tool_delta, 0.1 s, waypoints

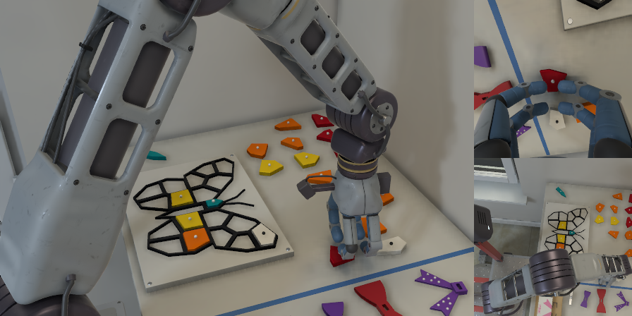R 157 646 757, 0 100 0, -13 0 99, 14, tips 18 -15 130, 18 15 131, -18 15 130, -18 -15 130. Base. Camera 1468, -3 52 85, 100 5 0

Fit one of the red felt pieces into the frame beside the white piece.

R500501502500500500499t500502500i500498500m500499500r500501500
